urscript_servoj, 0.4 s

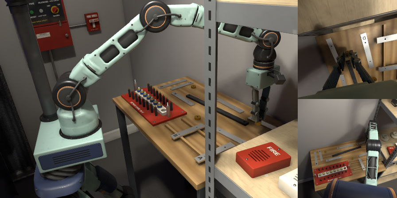R joints 8 50 -8 62 7 68 59, 652 -138 78, 0 0 -100, -96 -26 0, 21. Torso joints 336. Base. Camera 109 -840 577, 19 88 -44, 96 -25 -10
servoj([0.1460, 0.8779, -0.1430, 1.0734, 0.1198, 1.1955, 1.0238])
rq_move(217)
set_torso([0.336])
set_base([0.000, 0.000, 0.0000])

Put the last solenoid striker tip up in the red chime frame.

servoj([0.0734, 0.6747, -0.1538, 1.2681, 0.1041, 1.2073, 1.0743])
rq_move(231)
